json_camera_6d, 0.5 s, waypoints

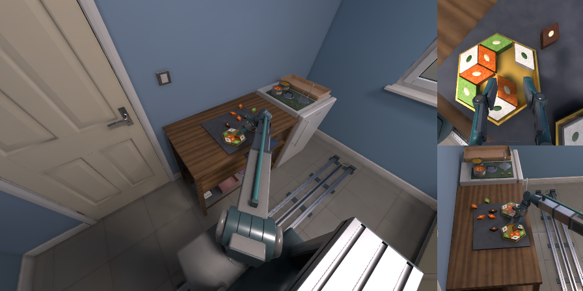R 153 -104 1079, -60 36 71, 32 -71 63, 42. Base. Camera 1629, 0 -66 -75
{"arm": {"position": [0.153, -0.104, 1.079], "rotation": [-0.734, -0.606, -0.306, 0.322, -0.708, 0.629], "gripper": 0.042}, "base": [0.000, 0.000, 0.000]}

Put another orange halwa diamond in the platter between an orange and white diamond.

{"arm": {"position": [0.170, -0.244, 1.170], "rotation": [-0.524, -0.846, -0.095, 0.737, -0.507, 0.447], "gripper": 0.047}, "base": [0.000, 0.000, 0.000]}
